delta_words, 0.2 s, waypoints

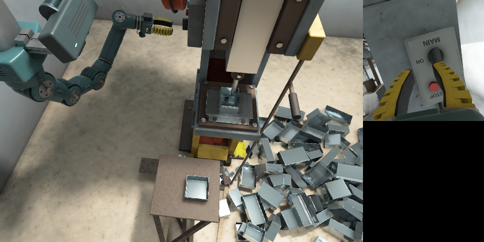R -45 692 974, 98 20 4, -4 -2 100, 38. Camera 1109, 0 84 55, 100 -1 0

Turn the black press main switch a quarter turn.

R left 7 down 2 away 31 ccw 1 tipright 1 close 1
